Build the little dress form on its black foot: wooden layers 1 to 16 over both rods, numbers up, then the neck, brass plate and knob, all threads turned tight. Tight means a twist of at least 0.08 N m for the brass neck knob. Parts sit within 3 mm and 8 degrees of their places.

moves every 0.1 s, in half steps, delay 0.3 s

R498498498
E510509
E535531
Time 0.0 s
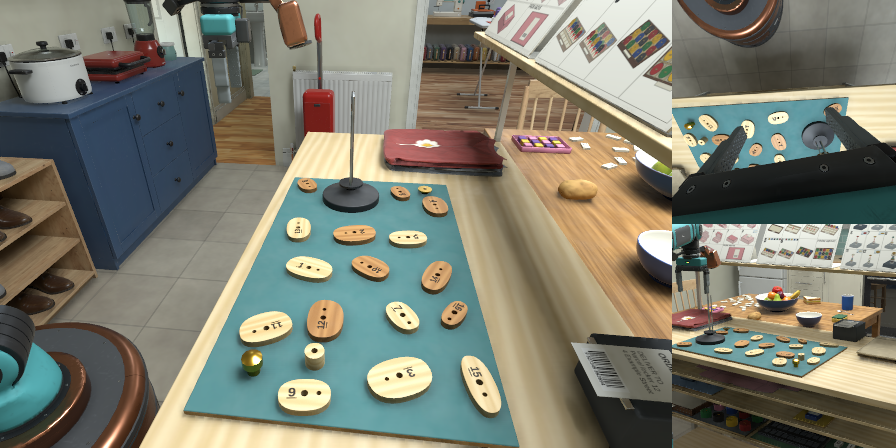C531 R451544439500600500495500600110

E569560
E598585
E612598
E607593
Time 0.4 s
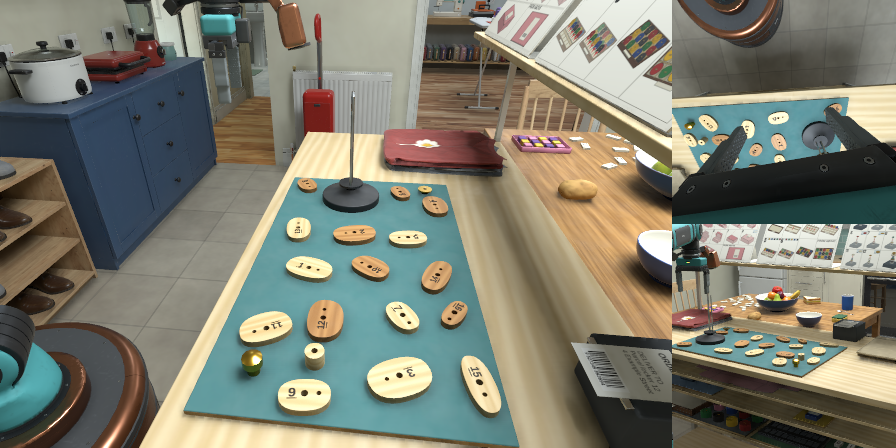C531 R451544439500600500495500600110

E582572
hold
hold
hold
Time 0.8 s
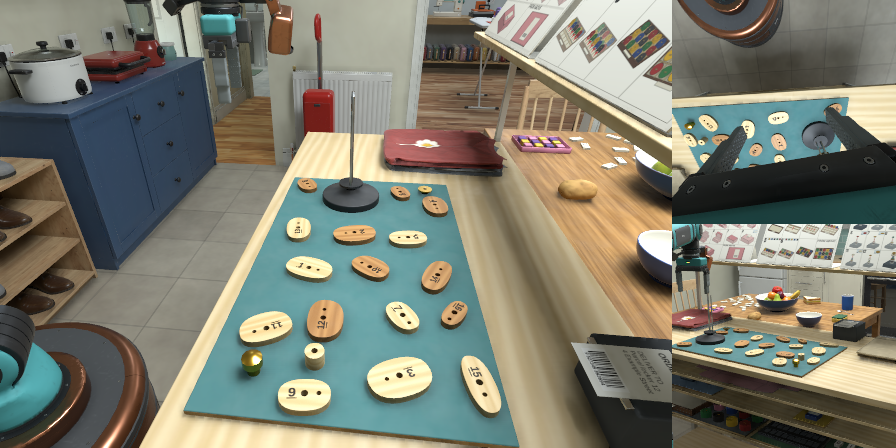C531 R451544439500600500495500600110

hold
hold
hold
hold
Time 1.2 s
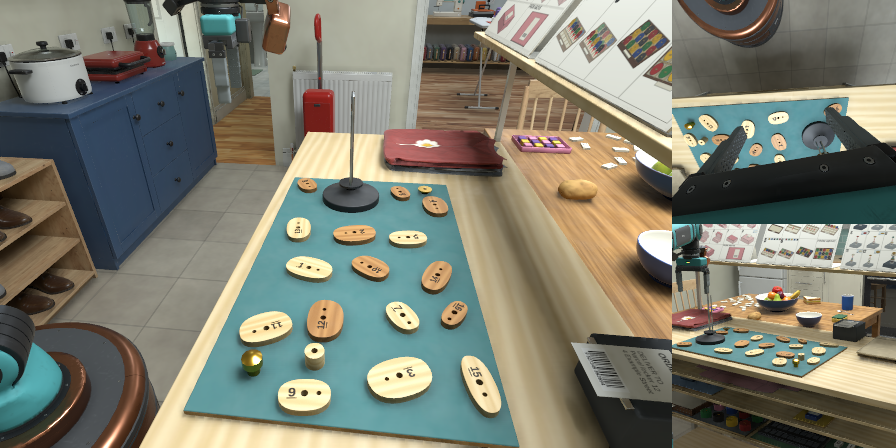C531 R451544439500600500495500600110

E505503
E525514
E555532
E589552
E616568
E632578
E633578
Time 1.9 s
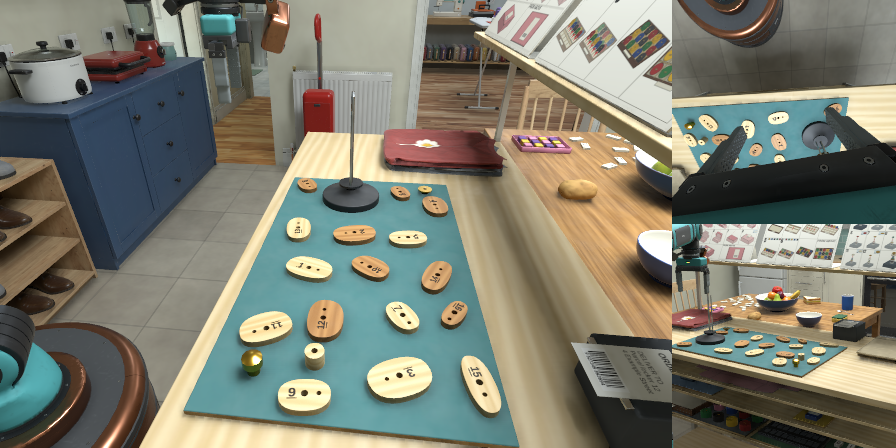C531 R451544439500600500495500600110

E619570
E592554
E556533
hold
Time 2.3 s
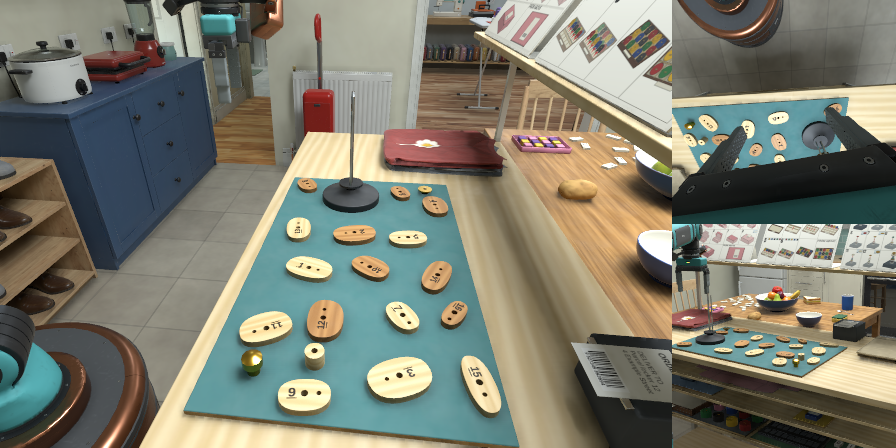C531 R451544439500600500495500600110

hold
hold
hold
hold
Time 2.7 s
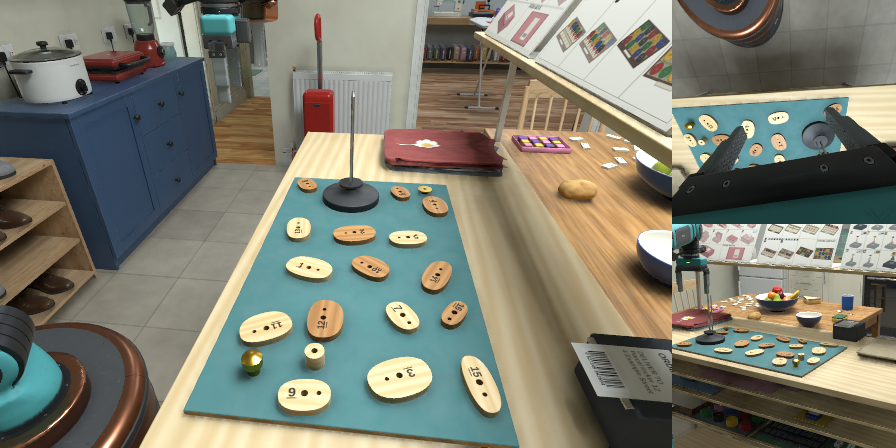C531 R451544439500600500495500600110

hold
R516512489
R537530475500502502500
R552560452499508514500
R555582435499516526462
R555596419502524540500
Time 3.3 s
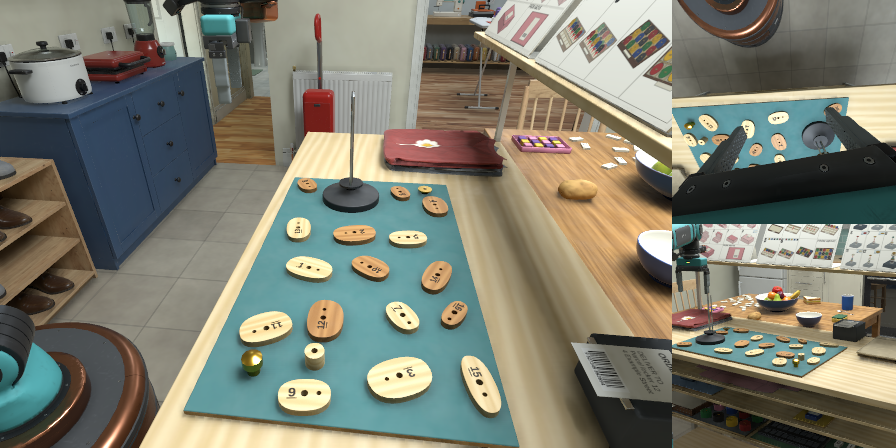C531 R453545438500600500495500600110

R556598415504528548500
R556594413506532554500
R557590413508532556500
R556590414510532555500
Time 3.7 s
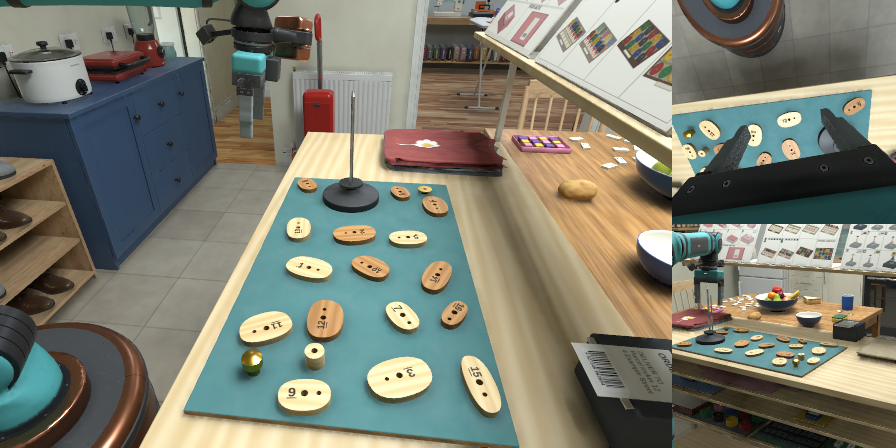C531 R464561426481598502507499600076

R557592415511528549500
R555594418511524539500
R552592424508516528500
R544576437505510516500
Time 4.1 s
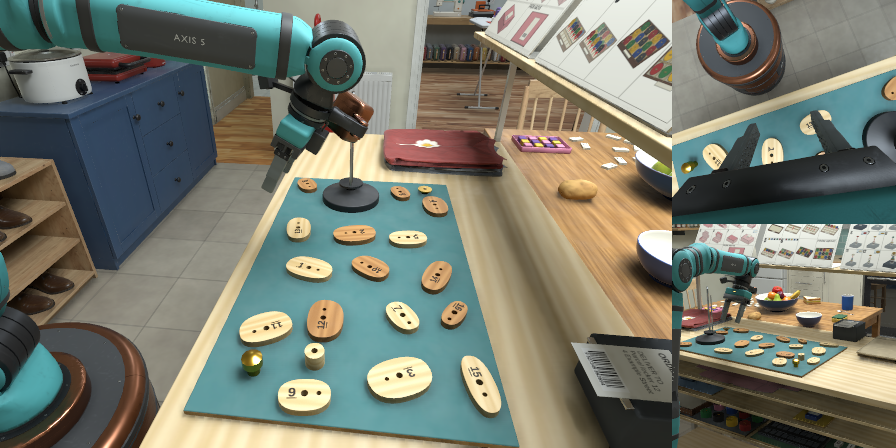C531 R476581408446582518530499595072

R534554456503504508500
R517526476
hold
hold
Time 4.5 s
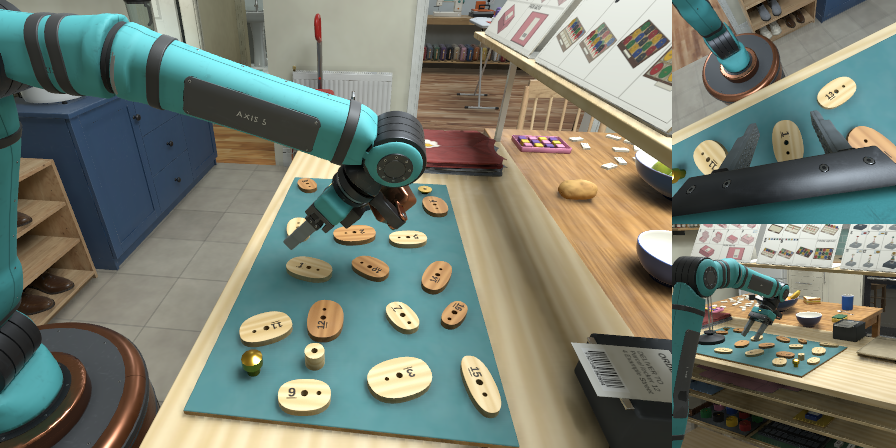C531 R485596396437573526538500592072

R498498502
hold
hold
hold
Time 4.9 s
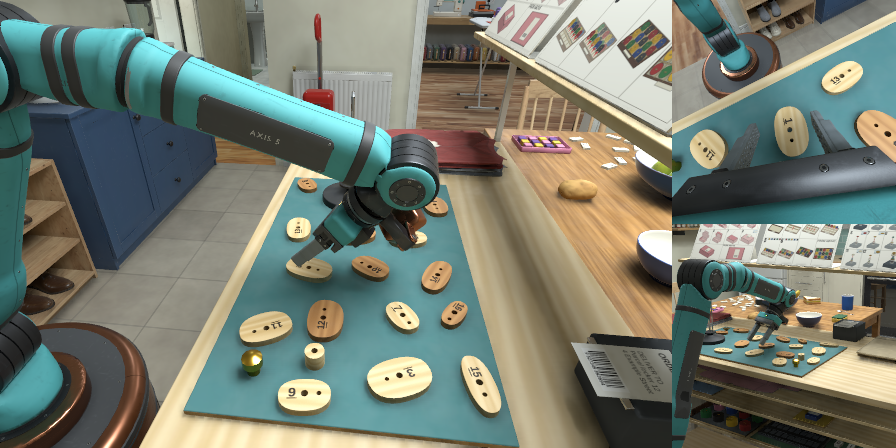C531 R486598394437573526538500592072

R498496502
hold
hold
hold
R495522505
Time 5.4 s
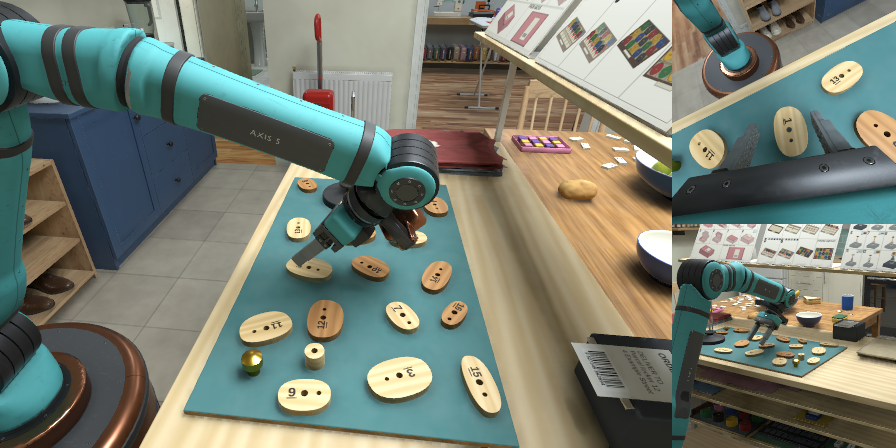C531 R486598394437573526538500592072

R491544507
R493552507500498500500
R495540505
R498526502
R496516500
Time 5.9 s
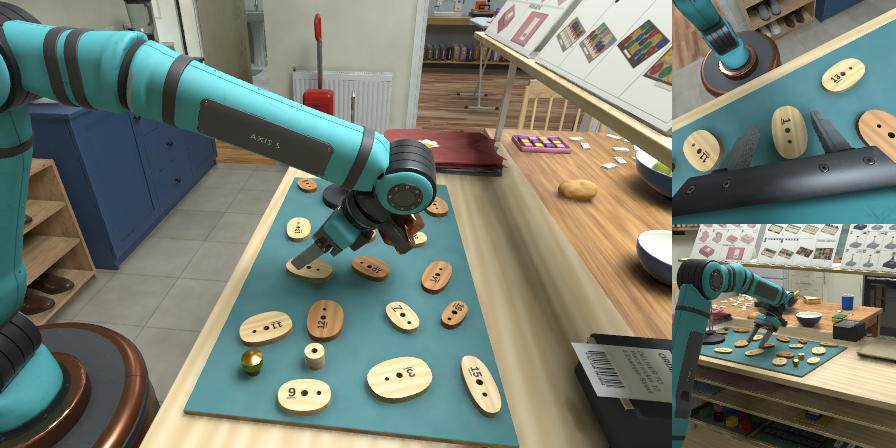C531 R486603395437573526538500592072

R498508500
hold
hold
R498498500500500498473
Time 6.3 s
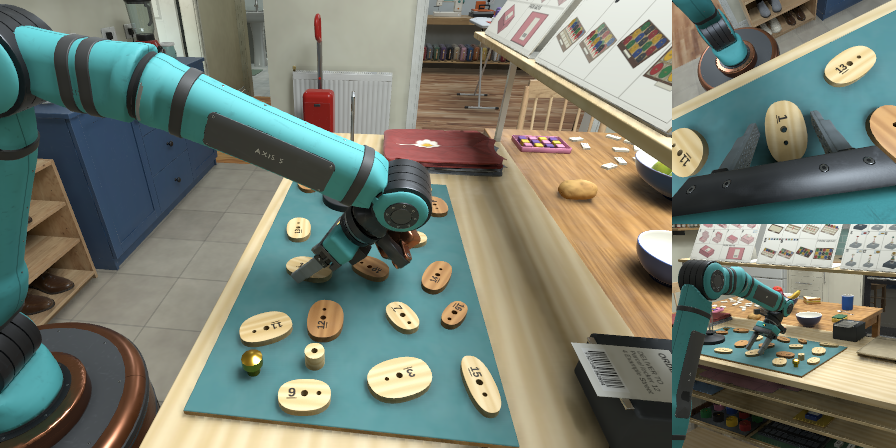C531 R485609395436573526537500593072

hold
hold
hold
hold
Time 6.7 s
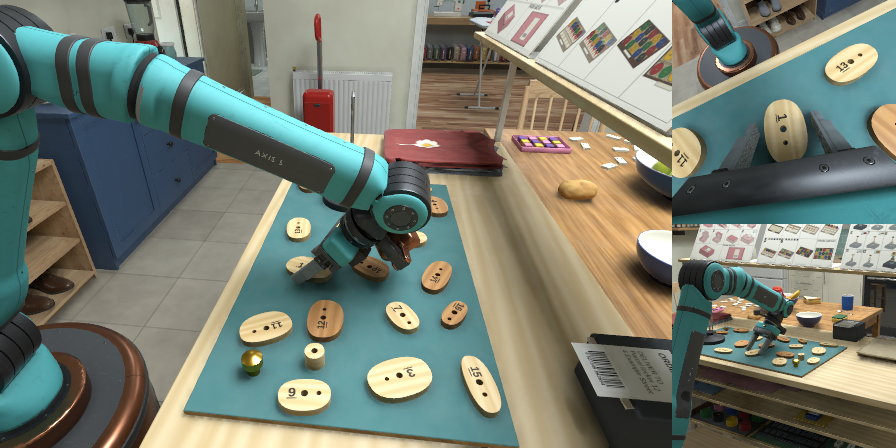C531 R485609395437573526537500593058

hold
R499476506500504500500
R500450516500508500500
R501422538500522500500
R503406560500536500500
R507396580500552500500
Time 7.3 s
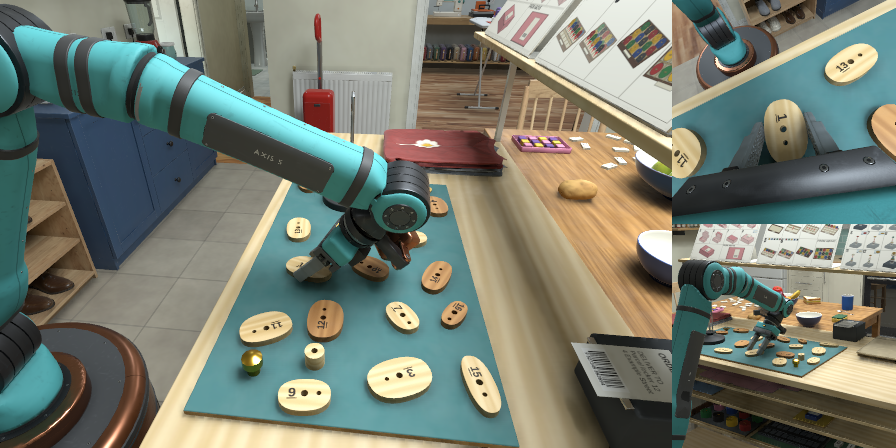C531 R485607396437573527539500592055

R510392590500562500500
R514392597502568499500
R517392598502572499500
R519390596502574499500
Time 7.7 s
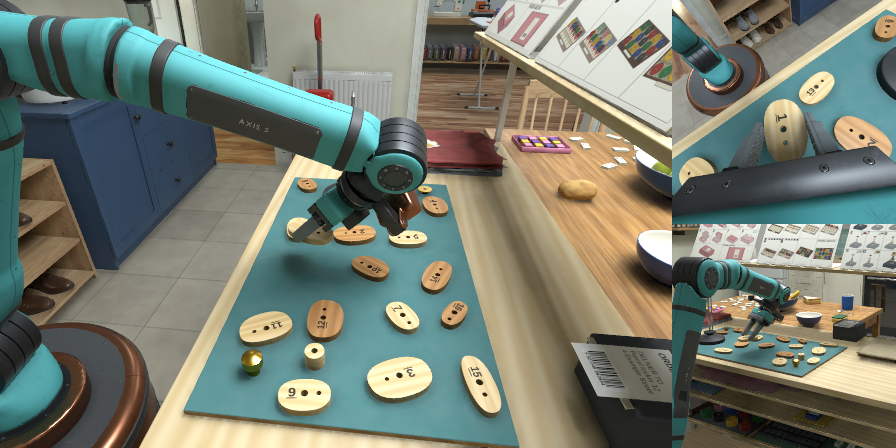C531 R487590408446574541561500579055

R518390593503574500500
R516390592503574500500
R514392589501572498500
R511398586501564498500
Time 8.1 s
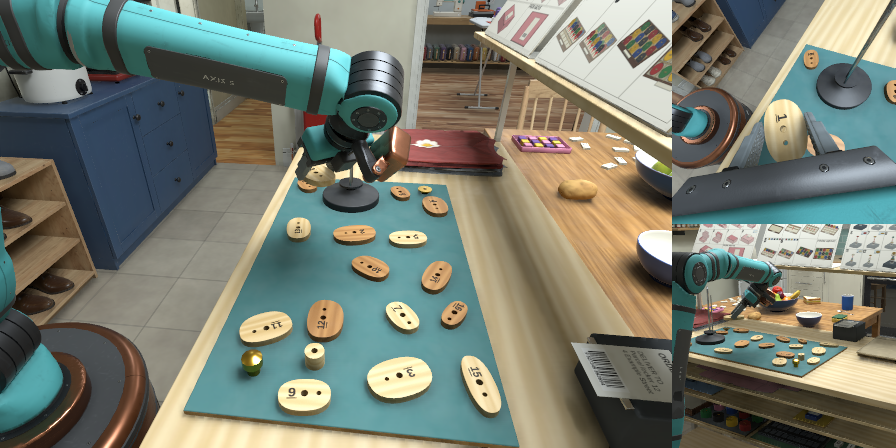C531 R490569426470574561590500543055

R509410578501552498500
R508436566501534498500
R506460551500520500500
R505480529
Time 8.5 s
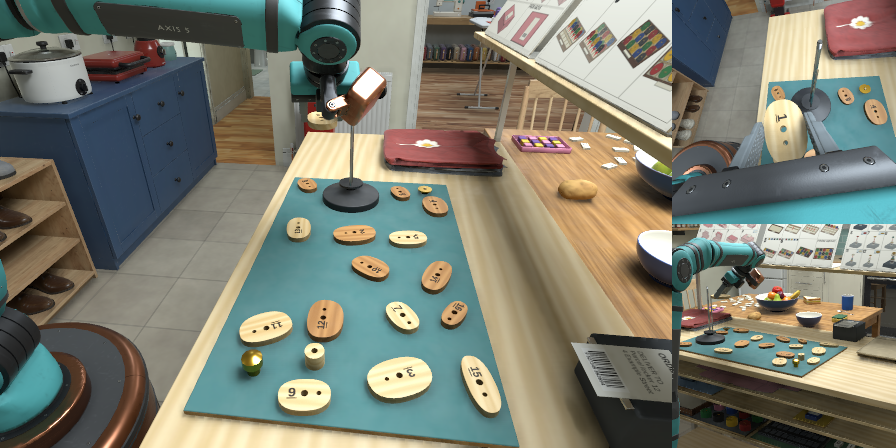C531 R493550443499574568600500501055

R500490512
R498496502502500498500
hold
hold
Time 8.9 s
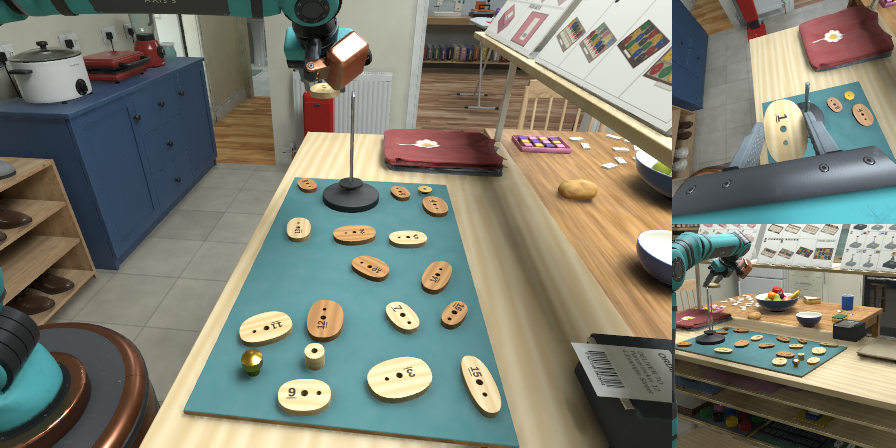C531 R494543452508574567599500488055

R511488510
R525484526
R549492554
R564508574500498500500
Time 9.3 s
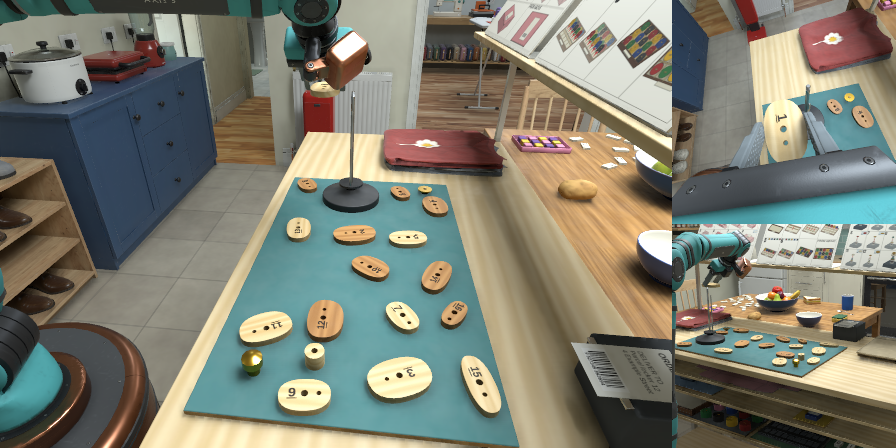C531 R494543452508573568599500488055

R560516572
R545516551502498500500
R522508526
R507506507
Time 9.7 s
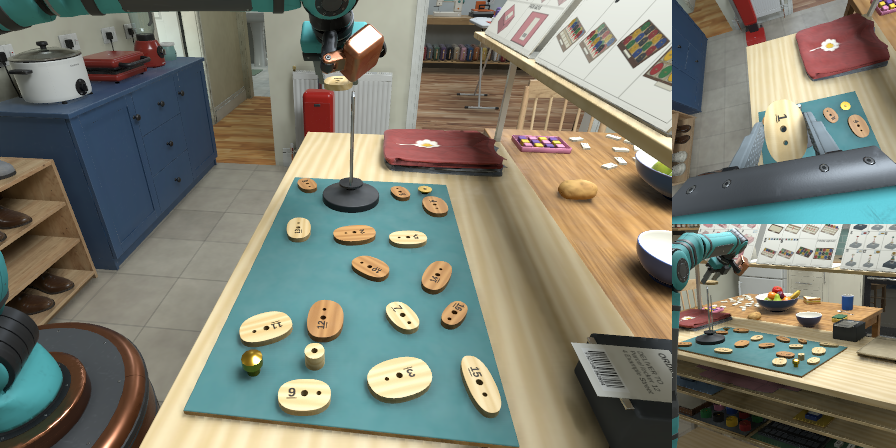C531 R504542462507574567599500489055

R498506500
R496510497
R498508498
hold
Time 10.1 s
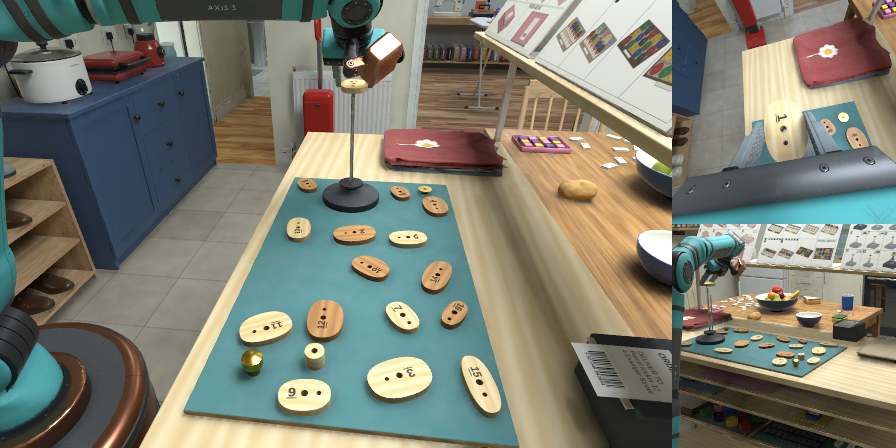C531 R509545467507573568599500489055

hold
hold
hold
hold
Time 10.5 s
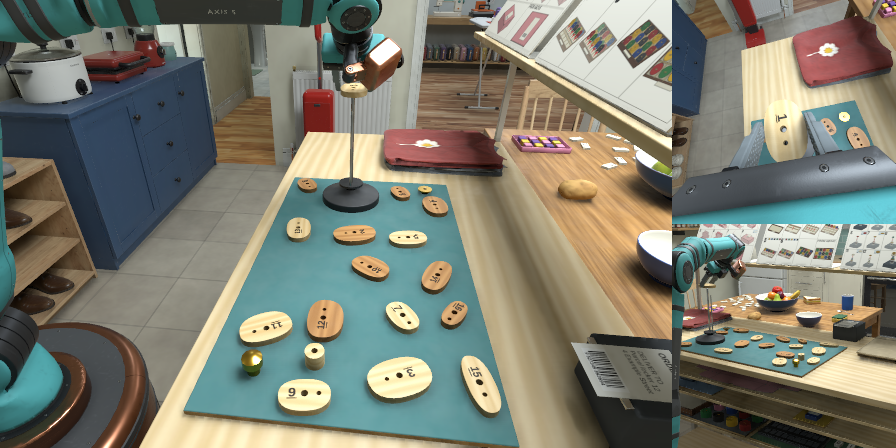C531 R509547467507573568599500489055

hold
R496496497
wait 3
R498512498
R498526498
R498538498
R498542498
R496540497
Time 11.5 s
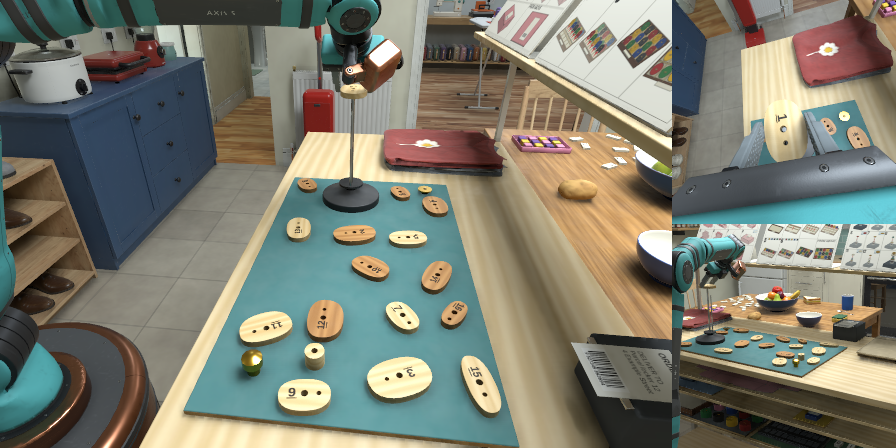C531 R509549467507573568599500489055

R496540497
R498552498
R498570498
R498588500
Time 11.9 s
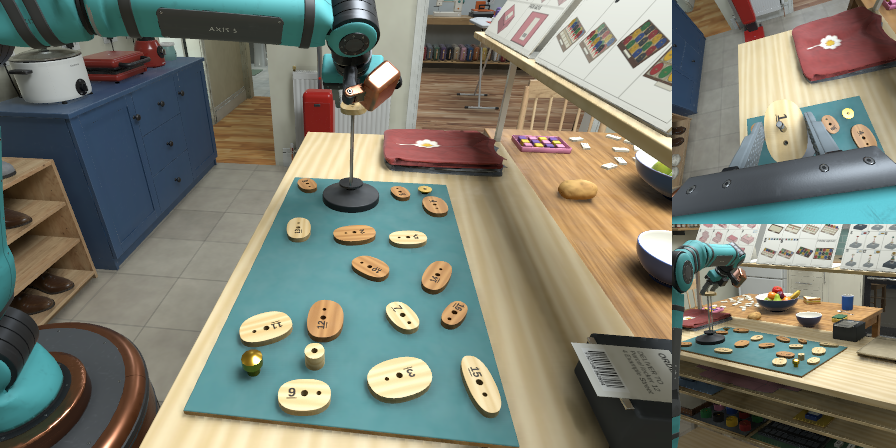C531 R509557467507573568599500489055

R498600500
R496608497
R496608497
R498596498
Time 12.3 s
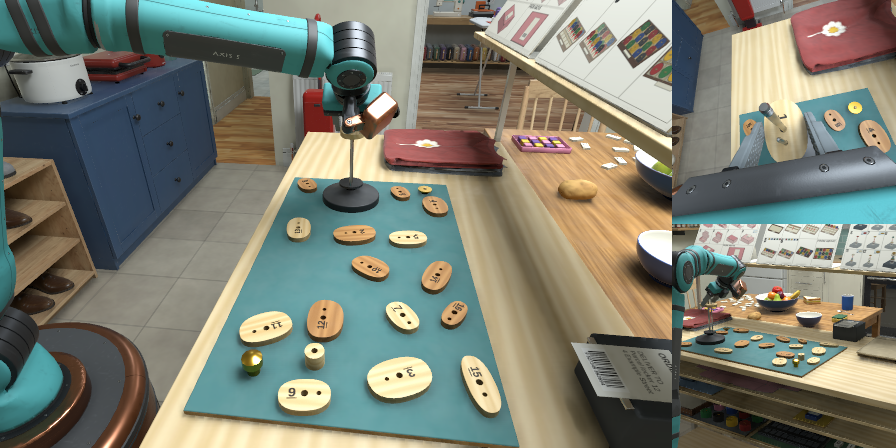C531 R509576467507573568599500490055

R498580498498500500500
R498556498
R498534500
R498516500
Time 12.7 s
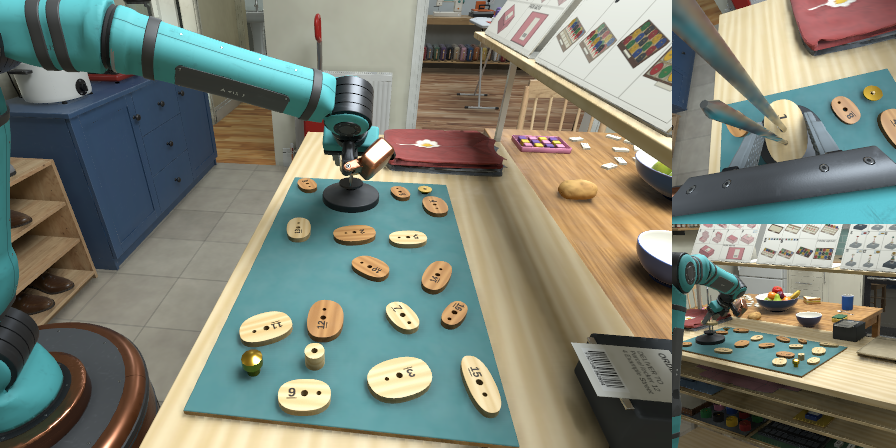C531 R509593467507573568599500490055

R498506498500500500511
R498500498
hold
R498498500
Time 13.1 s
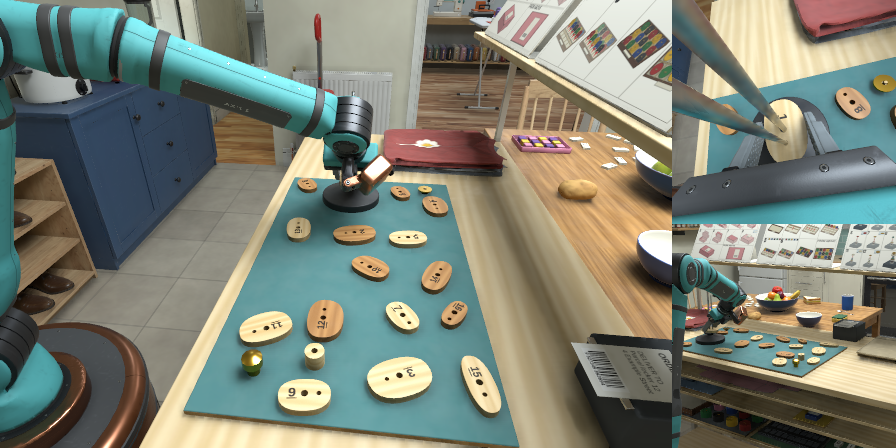C531 R509598467507573567599500489065

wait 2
R497488481500506500500
R496482463498514500500
R496478445494534499500
R498482437490550501509
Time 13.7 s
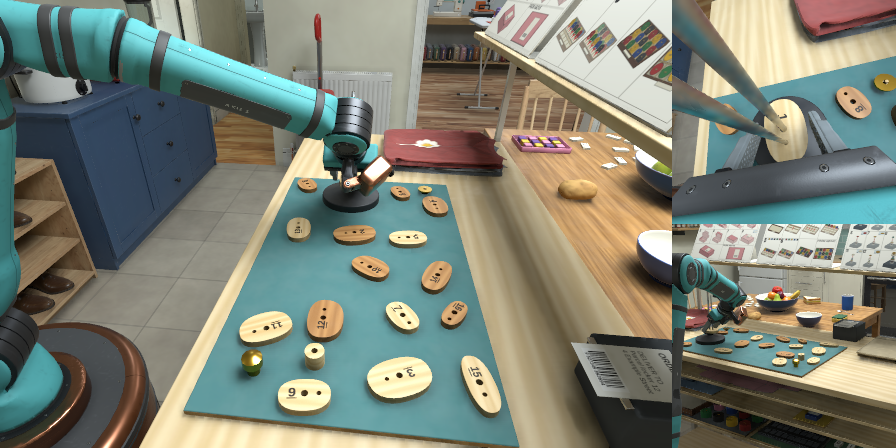C531 R509598466508574567599500488066

R499488430488564503500
R498494424490570506500
R500498419494572503500
R501500416500574498500
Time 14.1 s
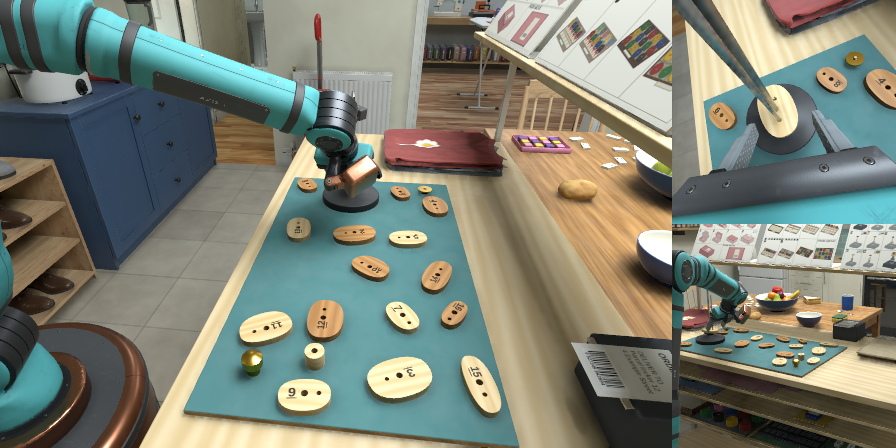C531 R508595453528578556589500455075

R501500415505572492500
R501500414509570487500
R500504418509566482500
R498508425507560483500
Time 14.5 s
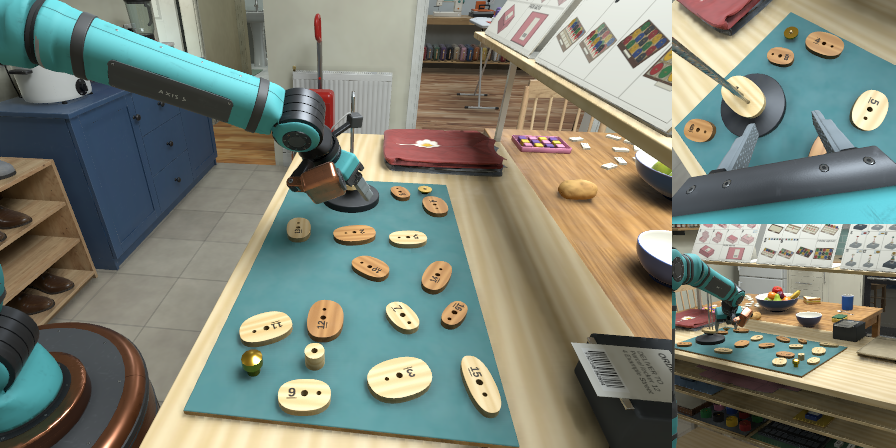C531 R509595437552576539559500419075

R496514442504544487500
R495516462501528491500
R497514479500514496500
hold
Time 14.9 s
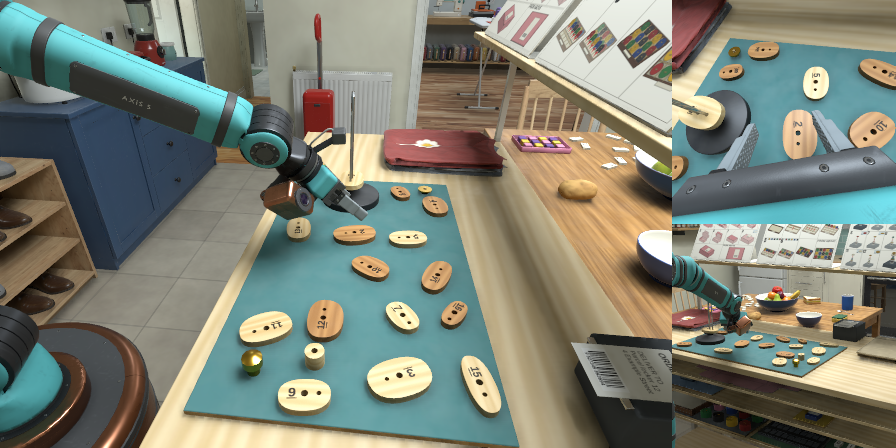C531 R509597425569570522530500405075

hold
hold
R504518500
R508538502
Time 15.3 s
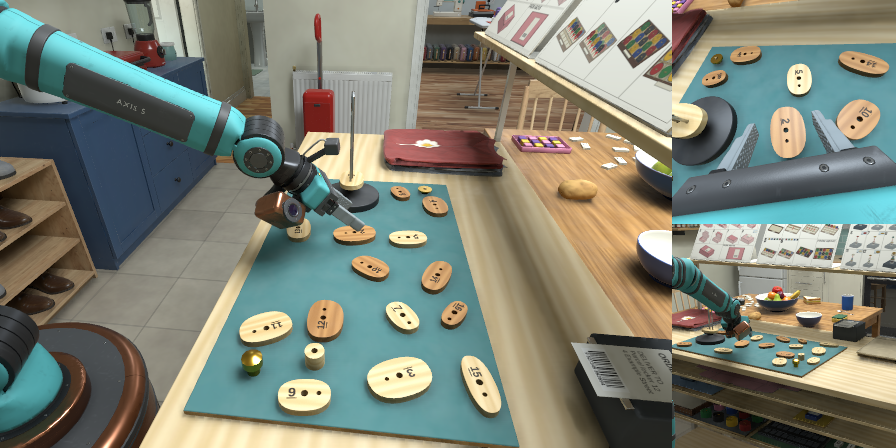C531 R508599423571568518524500403075

R509546500
R504536500
R500524500
R498518499
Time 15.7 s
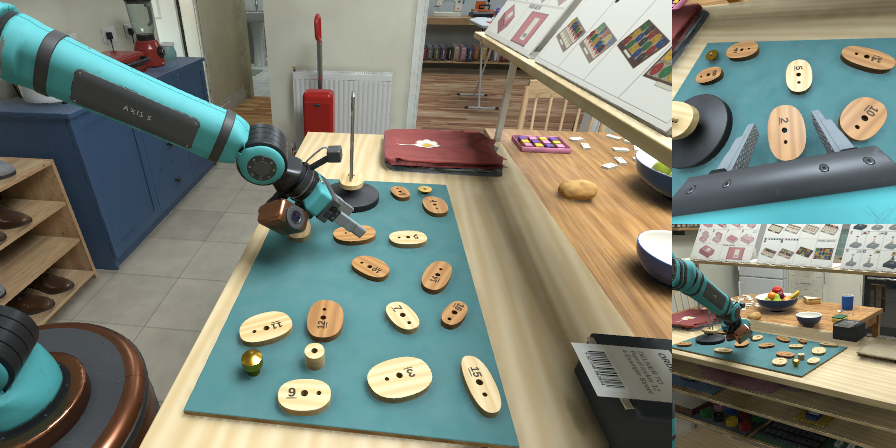C531 R510605423571568518524500403075

hold
R498500499
hold
R499496502500500500473
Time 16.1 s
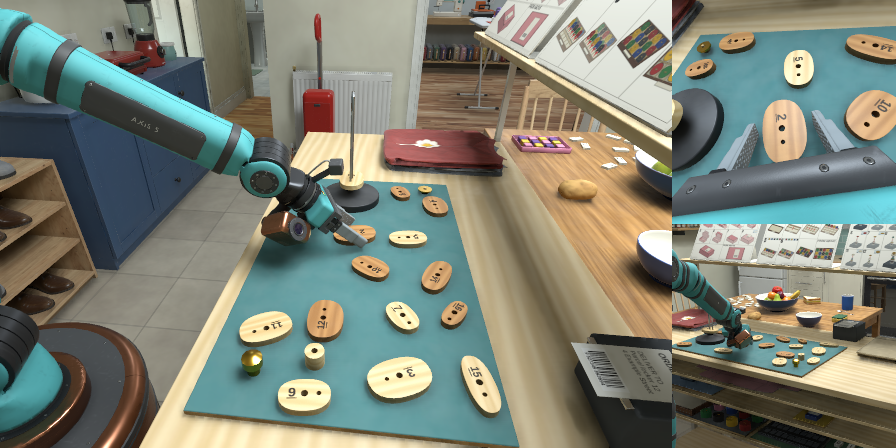C531 R510609423571568518524500403075

hold
R498498499
hold
hold
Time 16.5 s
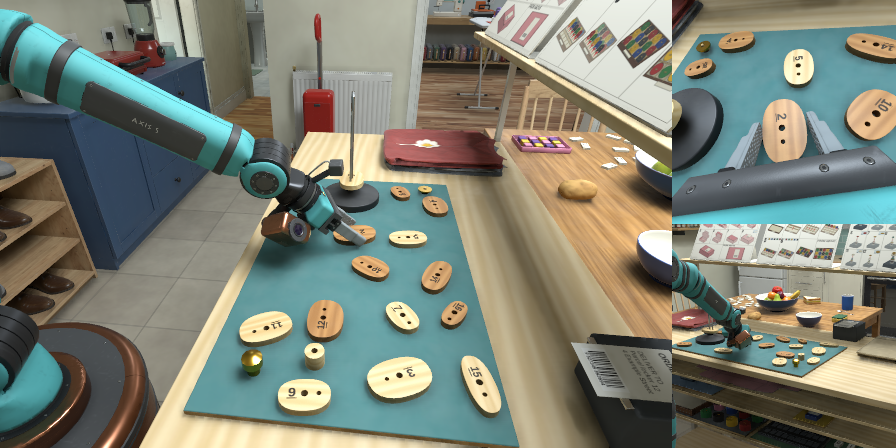C531 R510609423571568518524500403058

hold
R500472500
R499444502500494500500
R498408508499484502500
R495388513498470504500
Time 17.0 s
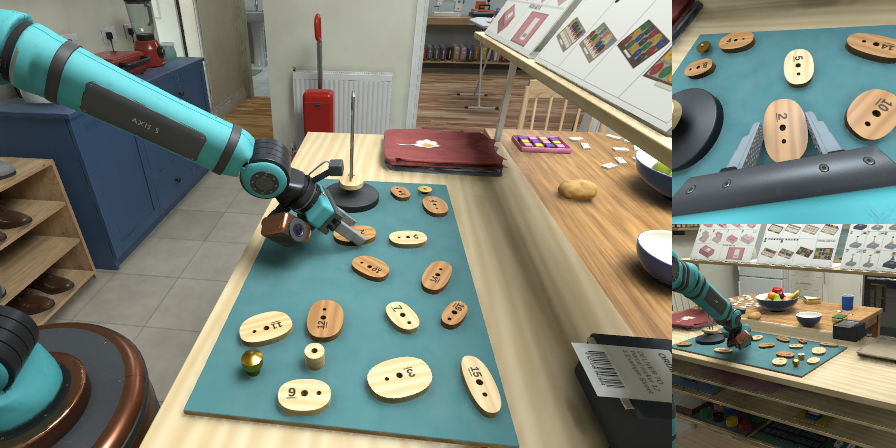C531 R510609423571568518524500403058

R493370519497454505500
R489362524497438508500
R487358530495428509500
R483358537496424507500
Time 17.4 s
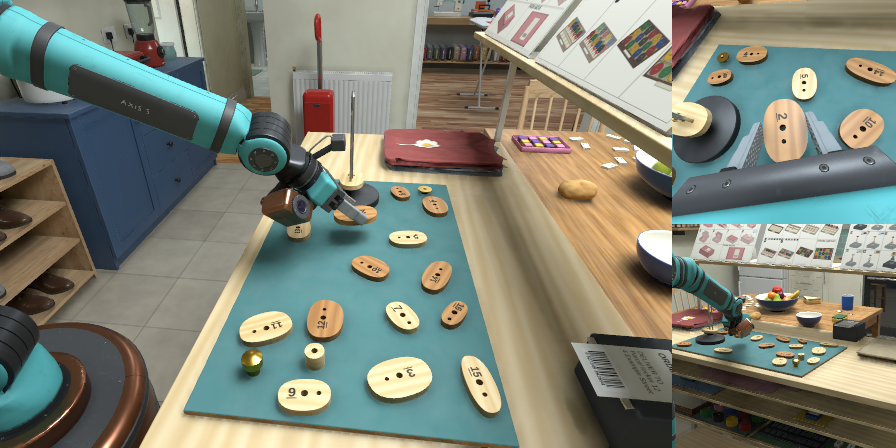C531 R510592425567570526536499407058

R486362550500424503500
R487366564504424500500
R495382587509424496500
R502400606512424497500
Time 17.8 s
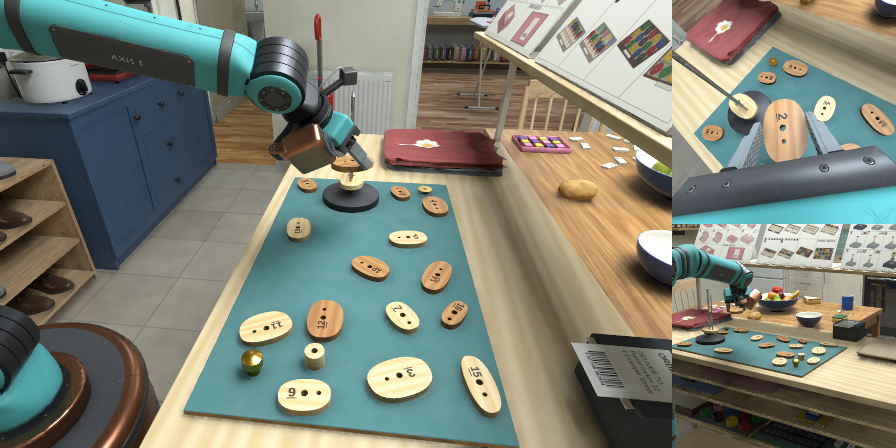C531 R507565431545574549574499433058

R508434618512434498500
R512466618510448500500
R508494599508468500500
R506512572504484501500
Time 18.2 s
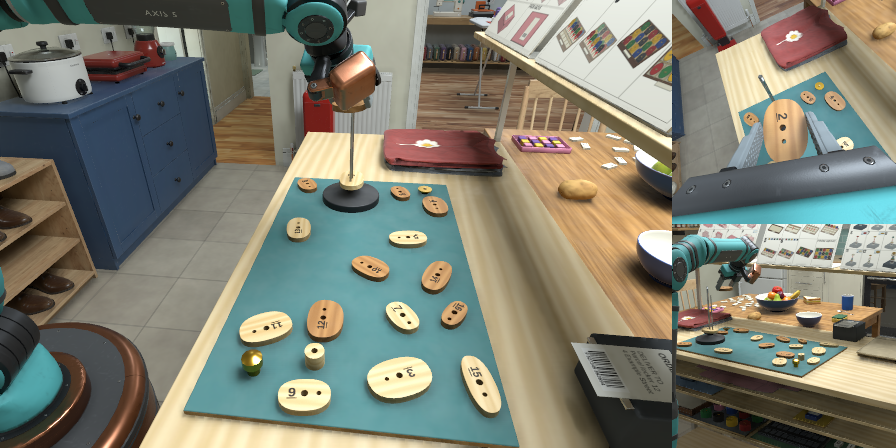C531 R507544448517571568597500476058

R501514539502494500500
hold
R500500502
hold
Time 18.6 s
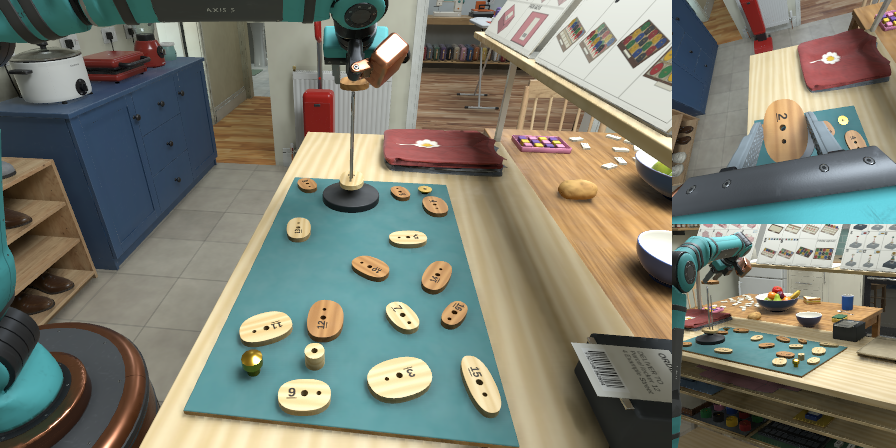C531 R509543466503568573600500496058

hold
hold
R496500501
R495504503
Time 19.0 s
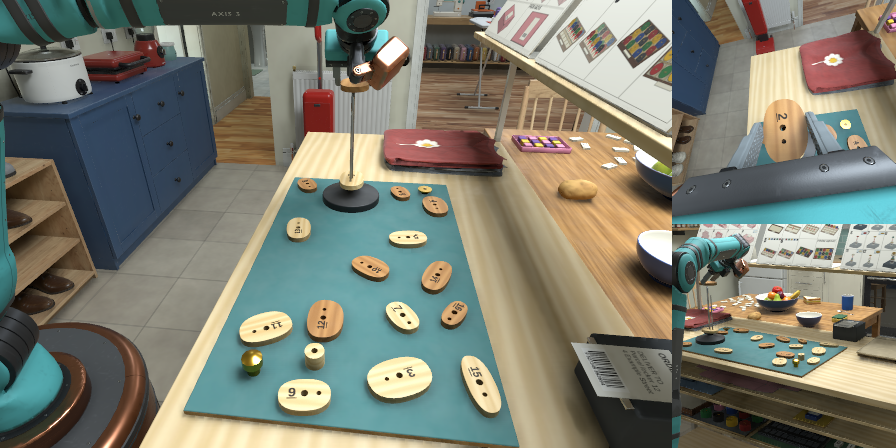C531 R509544466503568573600500496058

R497510503
R498514502
hold
hold
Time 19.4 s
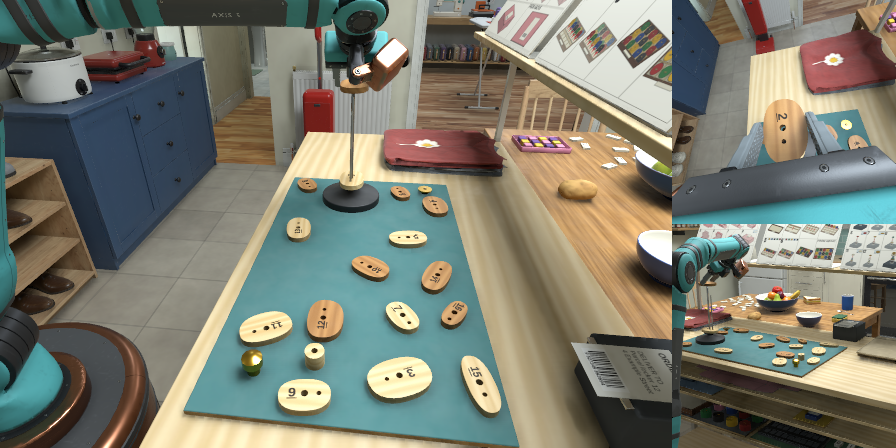C531 R509545467503568573600500496058

hold
R498514498
R498534498
R498566498
R498588500
